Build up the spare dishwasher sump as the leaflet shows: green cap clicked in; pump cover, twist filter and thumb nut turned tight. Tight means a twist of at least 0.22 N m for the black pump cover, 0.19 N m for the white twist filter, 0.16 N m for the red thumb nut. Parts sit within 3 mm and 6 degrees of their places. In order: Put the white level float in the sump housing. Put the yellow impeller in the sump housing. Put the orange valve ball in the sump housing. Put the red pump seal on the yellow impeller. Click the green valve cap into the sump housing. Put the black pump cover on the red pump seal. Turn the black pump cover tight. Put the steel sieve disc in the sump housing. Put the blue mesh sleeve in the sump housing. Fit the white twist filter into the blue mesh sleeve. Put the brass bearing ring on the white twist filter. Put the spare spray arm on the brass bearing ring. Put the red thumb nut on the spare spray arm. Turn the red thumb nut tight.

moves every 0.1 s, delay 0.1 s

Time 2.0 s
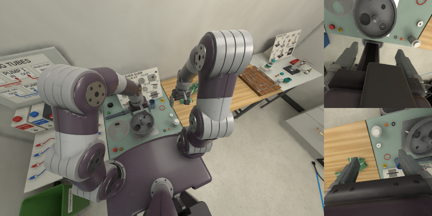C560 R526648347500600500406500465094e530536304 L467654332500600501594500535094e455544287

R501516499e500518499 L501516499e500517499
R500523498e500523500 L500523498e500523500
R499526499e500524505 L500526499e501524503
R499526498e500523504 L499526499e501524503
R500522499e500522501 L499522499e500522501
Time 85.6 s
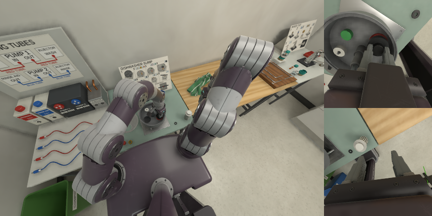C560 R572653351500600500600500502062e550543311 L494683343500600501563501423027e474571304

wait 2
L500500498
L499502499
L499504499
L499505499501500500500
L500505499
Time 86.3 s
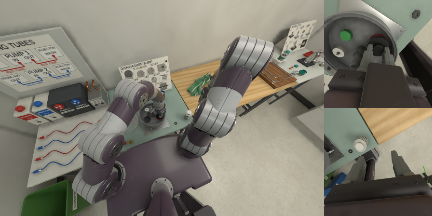C560 R572653351500600500600500502062e549543311 L494684343500600501563500422027e474572305

L499505498
L499504498
L500502499
hold
hold
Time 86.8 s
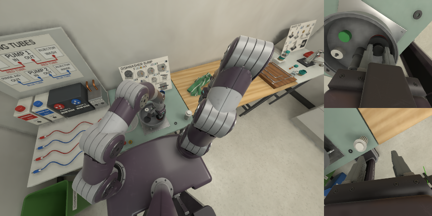C560 R572653351500600500600500502062e550543311 L494686344500600502563501423027e475573305

L500502499500524500500
L499502500500547500500
L499501500500556501500
L500501500500557501500
L500501500500557500500
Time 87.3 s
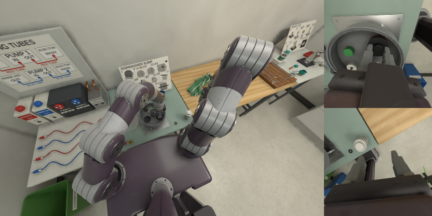C560 R572653351500600500600500502062e550543311 L494686344500600501505501400027e475573305

L500501499500558500500
L500500499500558500500
L500500499500556500500
L500500499500547500500
L500500498500535500510
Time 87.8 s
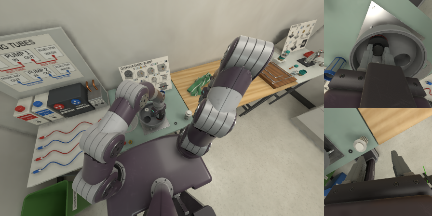C560 R572653351500600500600500502062e550543311 L494686344500600501418501443027e474573305

L500500498500520500508
L500499499501503500500
L499499499501477500500
L499499498500455500500
L499499498500445500500
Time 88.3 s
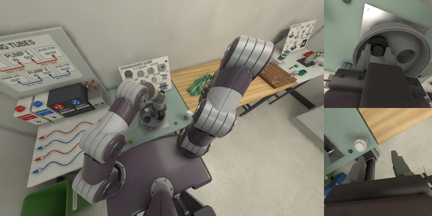C560 R572653351500600500600500502062e549543311 L494686344500600502416501445035e475573305

L499499498500443500500
L499499498500443499500
L499499498500444499500
L499499498500444500500
L500499499500445500500
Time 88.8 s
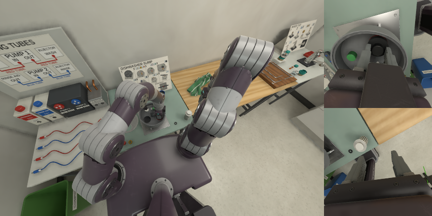C560 R572653351500600500600500502062e549543311 L494686343500600501505501400035e474573305

L500499499500454500500
L500499498500465500500
L499499498500481500500
hold
hold
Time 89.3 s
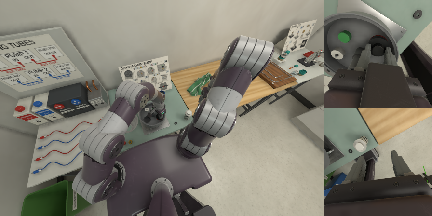C560 R572653351500600500600500502062e549543311 L494686343500600501563501423035e475573305

L500499499500501500465
hold
hold
hold
L499499499500504499500
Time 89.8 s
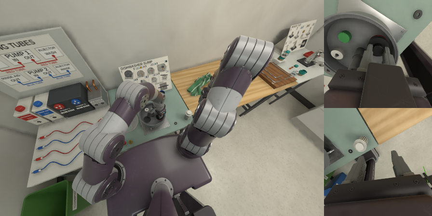C560 R572653351500600500600500502062e549543311 L494686343500600501563501422027e475573305

L499499499500523500500
L499499499500544500500
L499499499500554500500
L499499499500557500500
L499499499500557500500
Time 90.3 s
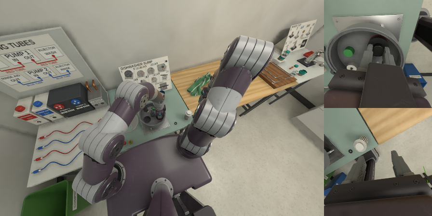C560 R572653351500600500600500502062e549543311 L494686344500600501504501400027e474573305

L500499499500557500500
L500499499500556501500
L500499499501554501500
L500499499500547500500
L500499499500535500500
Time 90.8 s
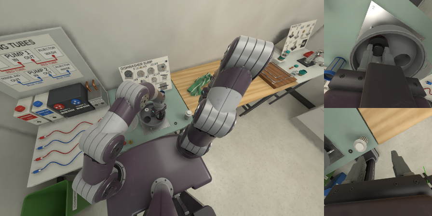C560 R572653351500600500600500502062e549543311 L494686344500600502417501444027e475574305

L499499499500519500500
hold
L499499498500501500500
hold
L499499498500500500510
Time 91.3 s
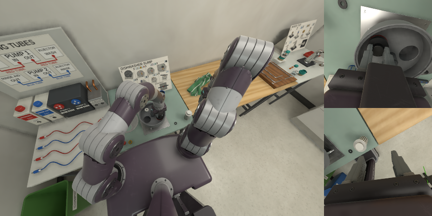C560 R572653351500600500600500502062e549543311 L494686344500600501406501465027e474574305

L499499498500500500508
L500499499500496500500
L500499499500477500500
L499499499500456500500
L499499499501445500500
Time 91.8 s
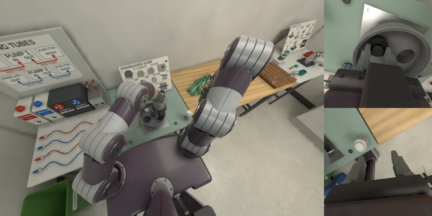C560 R572653351500600500600500502062e549543311 L494686344500600501416501445035e475574305

L499499498501443500500
L499499497500443499500
L499499498500443499500
L499499498500443500500
L500499498500444500500
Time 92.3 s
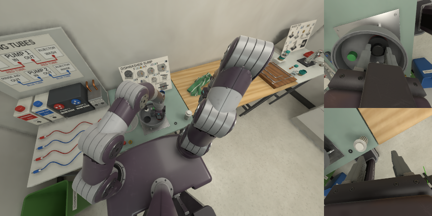C560 R572653351500600500600500502062e549543311 L494686344500600502504502400035e474574305

L500499498500453499500
L500499499500465499500
L499499499500481500500
hold
hold
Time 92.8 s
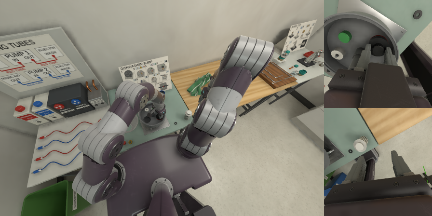C560 R572653351500600500600500502062e549543311 L494686344500600501563501423035e474573305

L500500498500501500465
hold
hold
L499499499
L499499499500504500500
L499499499500523500500
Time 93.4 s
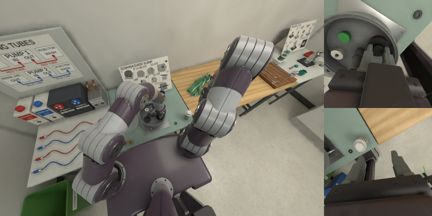C560 R572653351500600500600500502062e550543311 L494686343500600501563501422027e475574305

L499499499500544500500
L499499499500555500500
L499499499500557500500
L499499499500556500500
L500499499500557501500
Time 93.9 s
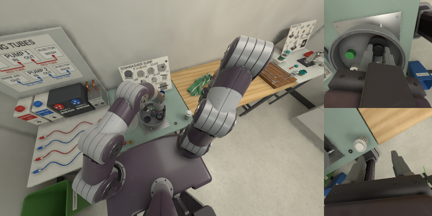C560 R572653351500600500600500502062e549543310 L494686344500600501494501400027e474574305

L500499499500556501500
L500499499500555500500
L500499499500547500500
L500499499500535500510
L499499499500519500508
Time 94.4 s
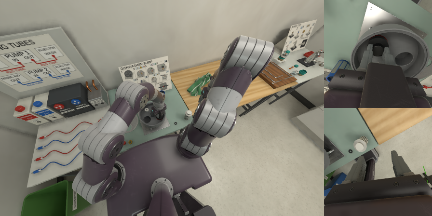C560 R572653351500600500600500502062e549543310 L494686344500600501414501450027e474574305

L499499499
L500499499500501500500
L500499499500496500500
L499499499501477500500
L499499498501456500500
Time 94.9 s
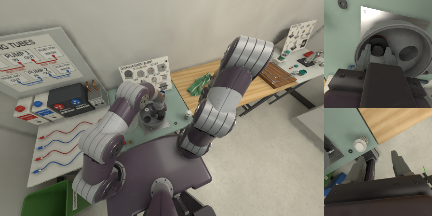C560 R572653351500600500600500502062e549543311 L494686344500600501407500463035e474574305

L499499498500446500500
L499499498500442499500
L499500498500442499500
L499500498500443500500
L499499498500444500500
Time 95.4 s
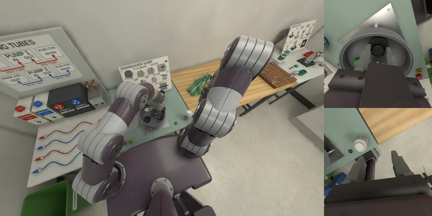C560 R572653351500600500600500502062e549543311 L494686344500600502474502403035e474574305

L500499498500445500500
L500499498500454499500
L499499498500465499500
L499499498500481500500
hold
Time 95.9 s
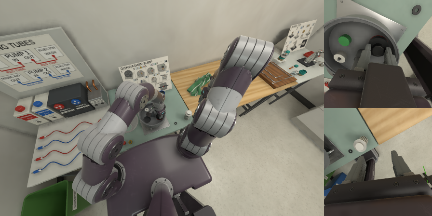C560 R572653351500600500600500502062e549543311 L494686343500600502558501419035e474574305

hold
L500499499500500500465
hold
hold
hold
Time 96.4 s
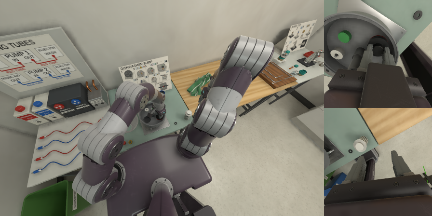C560 R572653351500600500600500502062e549543311 L494686343500600501563501423027e474574305

L499499499500504500500
L499499499500524500500
L499499499500545500500
L499499499500555500500
L499499499500557500500
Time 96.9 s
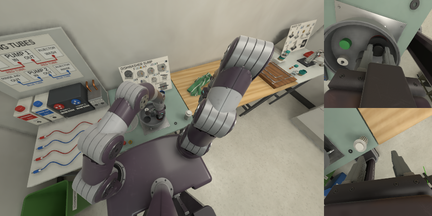C560 R572653351500600500600500502062e549543311 L494686344500600501535501406027e474574305

L499499499500557500500
L499499499500556501500
L499499499500557501500
L500499499500556501500
L500499499500546500500
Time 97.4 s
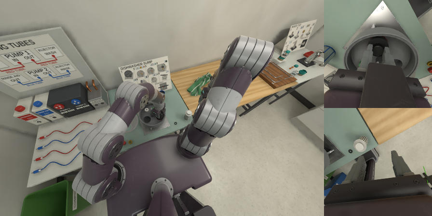C560 R572653351500600500600500502062e549543311 L494686344500600501437501423027e474574305

Re501501501 L500499499500534500500e502499503
L499499499500519500500
hold
hold
hold
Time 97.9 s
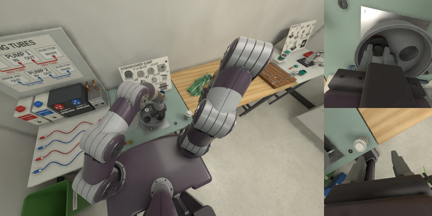C560 R572654351500600500600500502062e549544311 L494687344500600501406501465027e474574305

R499499499
L499499499500500500510
L499499499500500500508
hold
hold
L500499498500496500500
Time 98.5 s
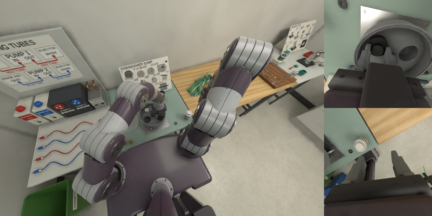C560 R572654351500600500600500502062e550544311 L494686344501600501406501465035e475574306

L500499498500477500500
L499499498500456500500
L499499498500446500500
L499500498500443500500
L499500498500443500500
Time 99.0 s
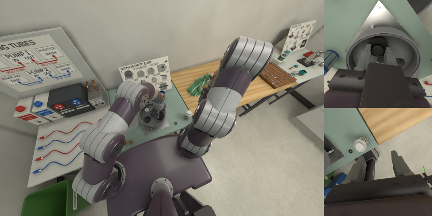C560 R572654351500600500600500502062e550544311 L494686344500600501446501416035e474574305

L499499498500444500500
L499499498500443500500
L499499498500445500500
L500499498500454500500
L500499498500466500500
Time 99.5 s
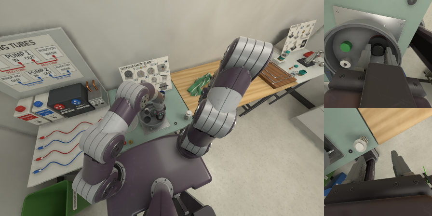C560 R572654351500600500600500502062e550544311 L494687343500600501543501410035e475574305

L500499499500481500500
L499499499
hold
L499499498501500499465
hold
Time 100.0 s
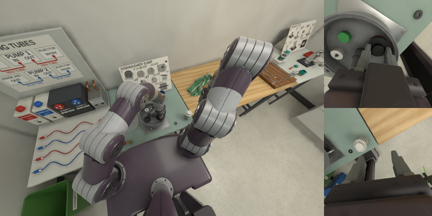C560 R572654351500600500600500502062e549544311 L494687343500600501563501422035e475574305

L500499499500500500500
hold
L500499499500504500500
L499499499500524500500
L499499500500544500500
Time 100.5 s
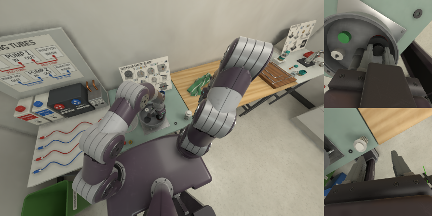C560 R572654351500600500600500502062e550544311 L494687343500600501559501419027e475574305

L499499500500555500500
L500499500500557500500
L500499499500557500500
L500499499500556500500
L500499499500556500500
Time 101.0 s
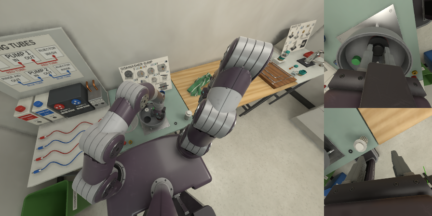C560 R572654351500600500600500502062e550544311 L494687344500600501463501407027e475574305

L500499499500555501500
L500499499501546501500
L500499498500535500510
L500499498500519500508
L499499498500507500500
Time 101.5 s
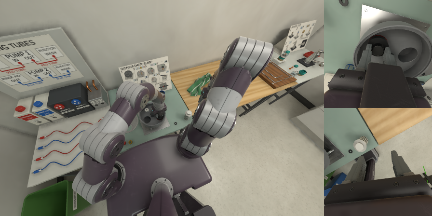C560 R572654351500600500600500502062e549544311 L494687344500600501407500463037e475574305

L499499499
L499499499500496500500
L499499499500476500500
L499499499500455499500
L499499499500445499500
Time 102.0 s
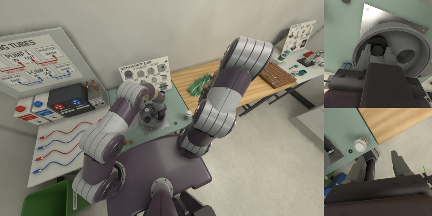C560 R572654351500600500600500502062e549544311 L494687344500600501416500445035e475574305

L499499498500443500500
L499499498500443500500
L500499498500444500500
L500499498500443500500
L500499498500445500500
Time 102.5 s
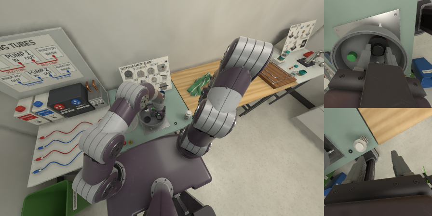C560 R572654351500600500600500502062e550544311 L494687344500600501505501400035e474574305

L499499498501454499500
L499499498501466499500
L500499498500481500500
L500500498
hold
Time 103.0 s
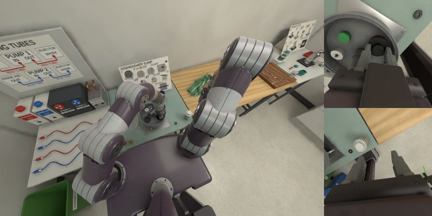C560 R572654351500600500600500502062e550544311 L494687343500600502563501422035e475574305

L499499499500500500465
hold
hold
hold
L500499499500504500500
L499499499500524500500
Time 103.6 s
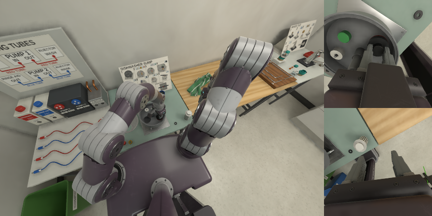C560 R572654351500600500600500502062e549544311 L494687343500600501563501423027e474574305

L499499499500545500500
L499499500500555500500
L499499500500557500500
L500499499500556500500
L500499499500557501500
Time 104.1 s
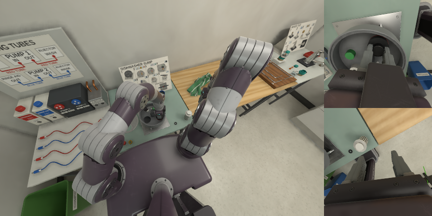C560 R572654351500600500600500502062e549544311 L494687344500600501494501400027e474574305

L500499499500557501500
L500499499500555500500
L500499499500546500500
L500499499500535500500
L500499498500520500500
